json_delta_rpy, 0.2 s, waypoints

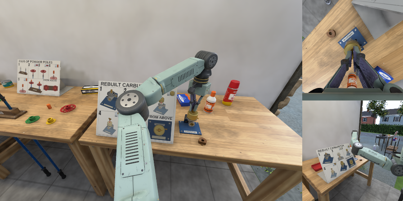R 770 -186 149, 0 0 -100, 68 74 0, 3. Base. Head 4 32. Camera 246 6 513, 85 6 -53, 7 -100 0

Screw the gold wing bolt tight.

{"arm": {"position": {"x": -0.9, "y": 0.2, "z": 0.0}, "rotation": {"roll": 0.0, "pitch": 0.0, "yaw": 0.5}, "grip": 0.13}}
